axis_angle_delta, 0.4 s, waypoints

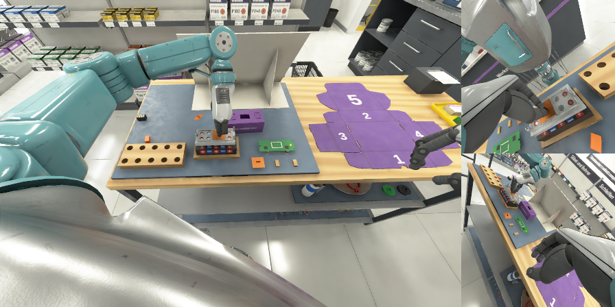R 443 -227 210, 0 0 -100, 57 82 0, 22, tips 15 28 124, 23 65 125, 6 65 125. L 424 226 103, -1 7 -100, 80 60 3, 0, tips 15 -41 124, 17 -54 125, 6 -44 66. Base. Camera 137 34 478, 50 27 -82, 47 -88 0

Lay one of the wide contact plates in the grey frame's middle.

right position: 0.0 0.0 0.0; rotation: -0.99 0.04 0.13 0.1; gripper: 2.1; thumb: 0.0 0.0 0.0; index: 0.1 0.0 0.0; middle: 0.0 -0.1 0.0
left position: 0.0 0.0 -0.4; rotation: -0.96 0.29 0.00 3.5; thumb: 0.0 -0.4 -0.1; index: 0.0 0.4 -0.2; middle: 0.0 0.0 0.0
base: 0.0 0.0 0.0
